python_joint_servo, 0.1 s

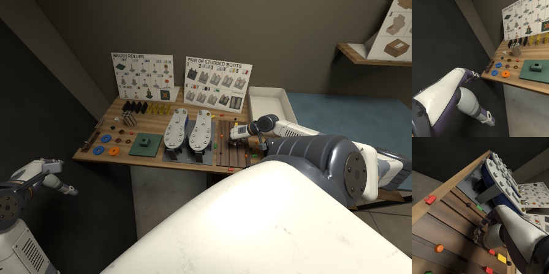R joints -50 52 27 115 79 -44 -54, 323 -430 45, 11 -11 -99, 73 69 0, 5, tips 16 32 124, 16 58 125, 7 45 63, -10 42 56, -22 41 51. L joints 18 18 -10 135 12 -102 28, 497 197 253, 18 -9 -98, -98 -8 -18, 96, tips 15 12 123, 21 -106 124, 4 -106 125, -13 -107 122, -28 -104 102. Torso joints 820. Base. Head -40 54. Camera 106 -46 673, 45 -37 -81, -64 -77 0
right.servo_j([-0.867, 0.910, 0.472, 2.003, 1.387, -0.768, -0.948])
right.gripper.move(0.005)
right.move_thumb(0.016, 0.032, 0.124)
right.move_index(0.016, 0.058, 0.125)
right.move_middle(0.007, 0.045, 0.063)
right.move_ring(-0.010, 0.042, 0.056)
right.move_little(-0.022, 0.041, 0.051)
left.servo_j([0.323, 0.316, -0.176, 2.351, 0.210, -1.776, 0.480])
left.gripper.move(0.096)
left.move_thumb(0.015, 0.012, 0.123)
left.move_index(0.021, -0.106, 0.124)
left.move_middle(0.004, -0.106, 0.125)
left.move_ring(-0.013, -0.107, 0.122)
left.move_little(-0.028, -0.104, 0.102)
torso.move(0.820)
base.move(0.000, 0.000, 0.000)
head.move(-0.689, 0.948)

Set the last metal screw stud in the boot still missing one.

right.servo_j([-0.812, 0.967, 0.437, 1.941, 1.500, -0.834, -0.947])
right.gripper.move(0.000)
right.move_thumb(0.017, 0.047, 0.119)
right.move_index(0.018, 0.044, 0.120)
right.move_little(-0.021, 0.041, 0.052)
